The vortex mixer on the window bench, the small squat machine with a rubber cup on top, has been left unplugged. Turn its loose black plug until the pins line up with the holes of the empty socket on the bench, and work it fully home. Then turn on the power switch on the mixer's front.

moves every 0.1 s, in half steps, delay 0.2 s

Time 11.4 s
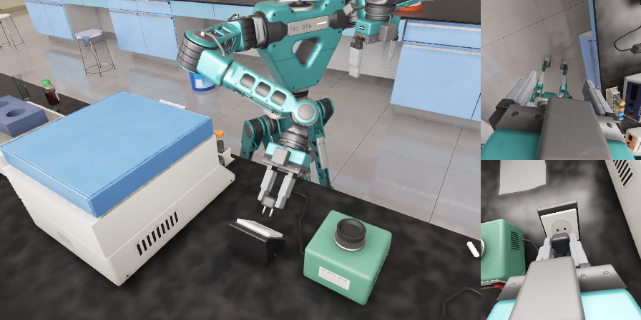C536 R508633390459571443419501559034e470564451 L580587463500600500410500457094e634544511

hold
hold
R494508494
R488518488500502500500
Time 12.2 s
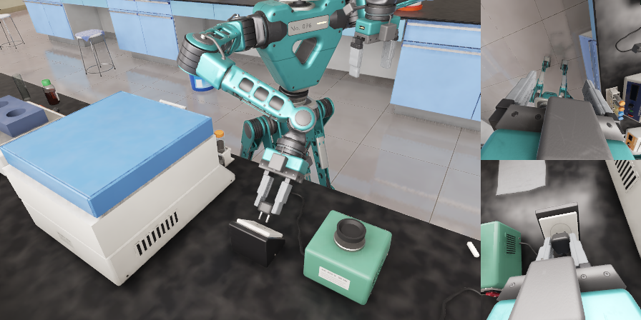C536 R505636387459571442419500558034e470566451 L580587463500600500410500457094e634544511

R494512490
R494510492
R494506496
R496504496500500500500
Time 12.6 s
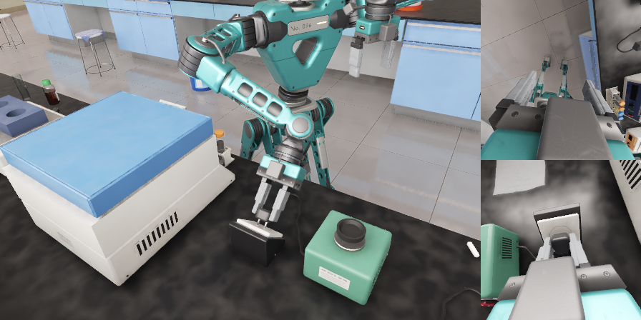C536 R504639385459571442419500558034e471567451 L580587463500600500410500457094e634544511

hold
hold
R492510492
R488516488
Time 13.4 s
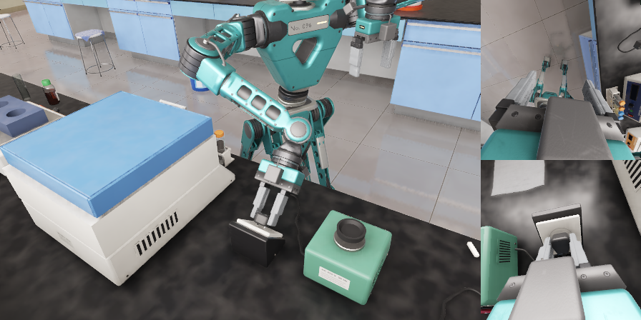C536 R503641384459571443419501559034e471568450 L580587464500600499410500457094e634544511

R484524480
hold
R484526480
hold
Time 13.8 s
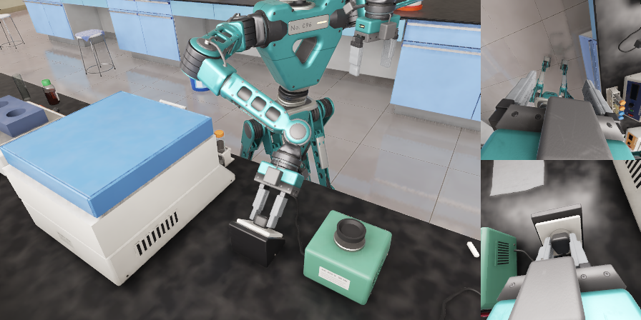C536 R503641383459571443419501559034e471569450 L580587464500600499410500457094e634544511

hold
R490516488
R494506496
R498500500
R500498502
hold
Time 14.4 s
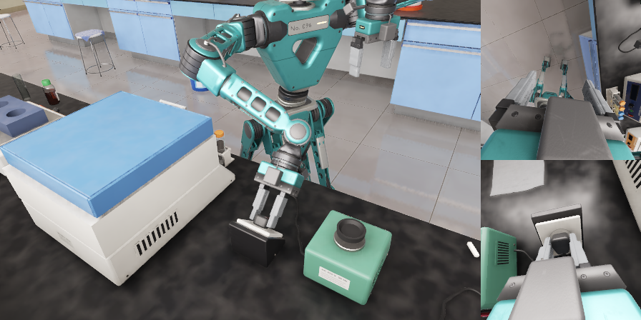C536 R503641383459571442419501559034e471568451 L580587463500600500410500457094e634544511

R500496502
hold
hold
R500496502500500500515
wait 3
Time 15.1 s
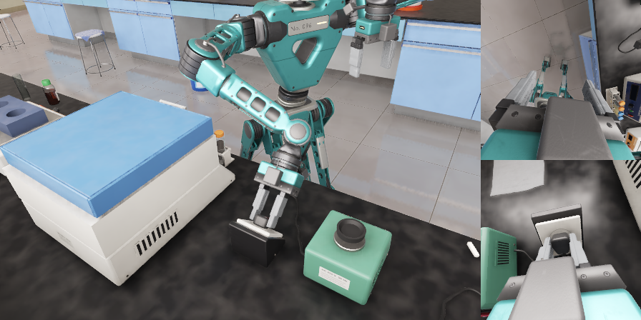C536 R503641383459571443419501559037e471568451 L580587463500600500410500457094e634544511

hold
R500502500
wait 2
R508488510
R517474522500500500460
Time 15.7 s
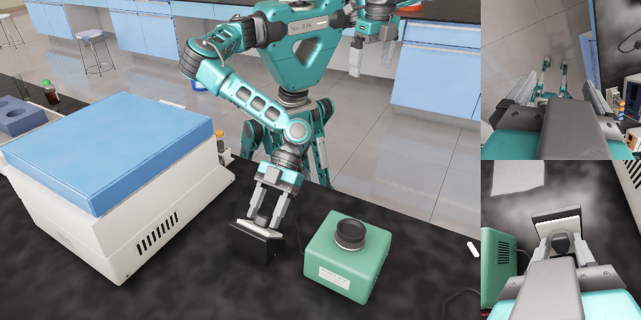C536 R503641384459571442419501559049e470568451 L580587463500600500410500457094e634544511

R533460537500500500460
R547452547500500500460
R569458550502498500460
R585472542502498500463
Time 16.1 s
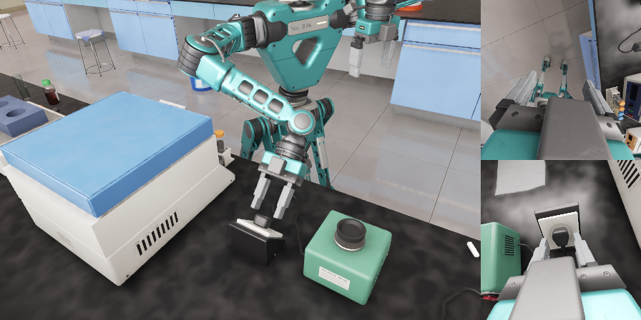C536 R508634390459571442419501559041e471564451 L580587463500600500410500457094e634544511

R597490522e582492482
R604506503e598504482
R606514495502500500500e602512488
R604516493502498498500
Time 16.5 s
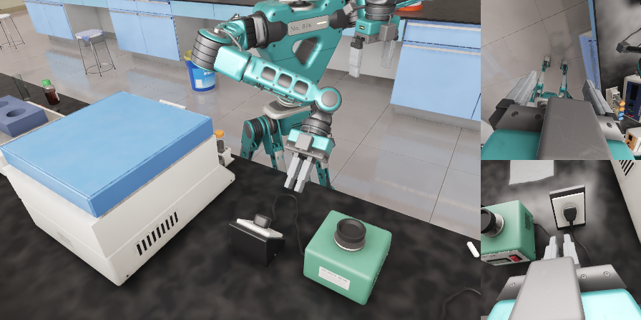C536 R527629397459571442418500558005e487563448 L580587463500600500410500457094e634544511

R600514492
R590512492
R564510496
R538506497
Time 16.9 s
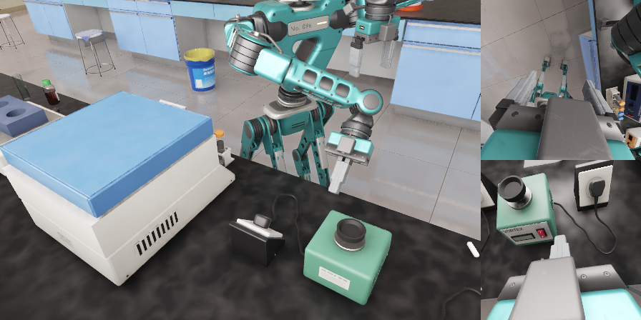C536 R547632395460572443418500558000e504566447 L580587463500600500410500457094e634544511

R520502496
R510502498
R506500500
hold
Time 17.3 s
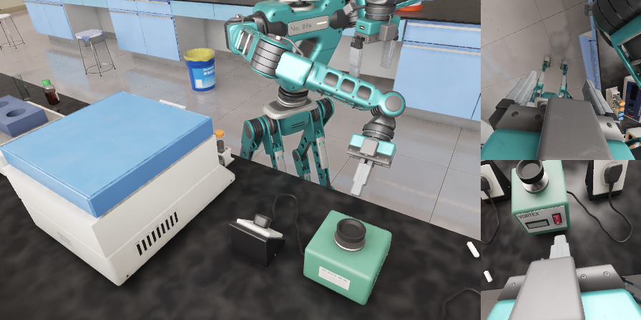C536 R558634394460572443418500557000e515569449 L580587463500600500410500457094e634544511

R500500500502500500500
hold
hold
hold
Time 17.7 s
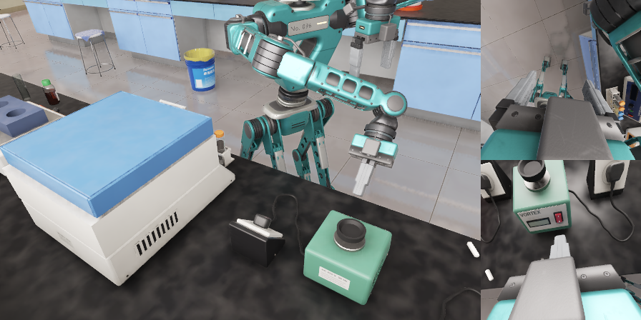C536 R559634394460572443418500557000e515569449 L580587463500600500410500457094e634544511

R492510490
R484520480
R479530469498500500500
R477532467
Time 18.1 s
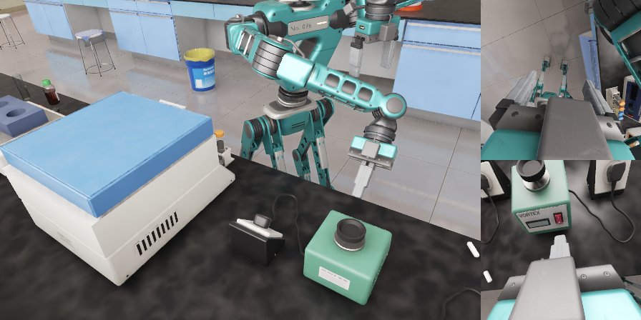C536 R557636392460572443418500557000e515571449 L580587463500600500410500457094e634544511

R479530471
R485522478
R488516484
R492512488
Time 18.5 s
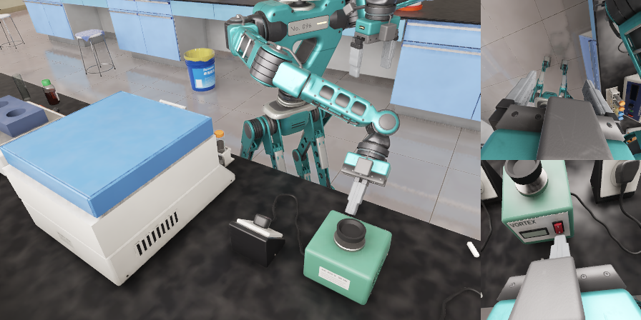C536 R552642386460572443418500557000e514575449 L580587463500600500410500457094e634544511

R492512488
hold
R492508490
R488504490500502500500
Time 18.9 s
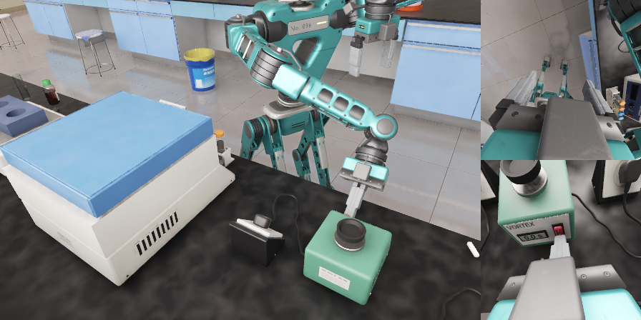C536 R553644385461572443418500557000e514576449 L580587463500600500410500457094e634544511

hold
hold
R494494498
R500482506500502502540
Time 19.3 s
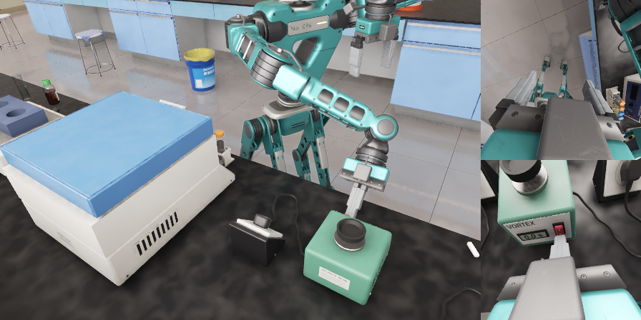C536 R553644385461572443418500557000e514576449 L580587463500600500410500457094e634544511

R514470520500500500540
R525458533500500500540
R525452537500500500540
R523454535500500500540
